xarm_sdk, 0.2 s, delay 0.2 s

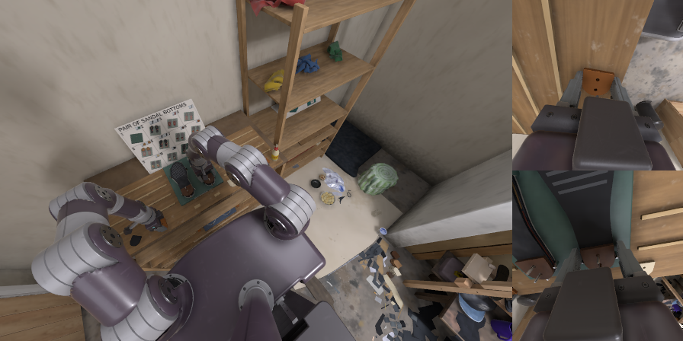R 533 -61 54, 0 -1 -100, 0 -100 1, 68. L 431 251 27, 0 1 -100, -100 3 0, 53. Base. Camera -2 -23 910, 41 -29 -86, -56 -83 1
right.set_servo_cartesian([533.2, -60.7, 54.3, 179.5, 0.2, 0.2])
right.set_gripper_position(617)
left.set_servo_cartesian([430.9, 251.3, 26.6, -179.9, 0.3, -91.9])
left.set_gripper_position(481)
base.move(0.0, 0.0, 0.0)

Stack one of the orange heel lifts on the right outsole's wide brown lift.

right.set_servo_cartesian([533.5, -59.8, 55.9, 179.4, 0.2, 0.2])
left.set_servo_cartesian([430.9, 251.3, 25.7, -180.0, 0.0, -92.0])
left.set_gripper_position(390)
base.move(0.1, 0.0, 0.0)
